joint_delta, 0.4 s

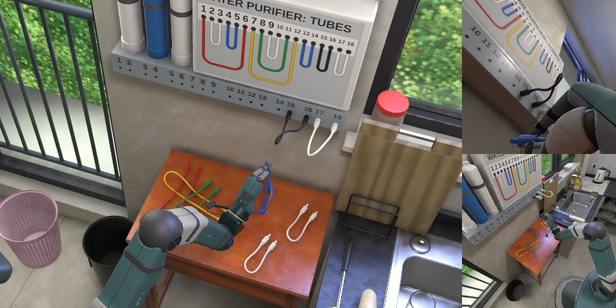R joints 18 35 115 -89 12, 690 -182 294, 97 -18 -12, 9 -20 98, 3, tips 16 33 125, 16 57 126, 6 45 63. Torso joints 513. Base. Camera -333 -455 1649, 59 22 -78, 40 -91 4

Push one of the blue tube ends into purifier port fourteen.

R474521404412299497t503526490i505474488m500500500 B500500500
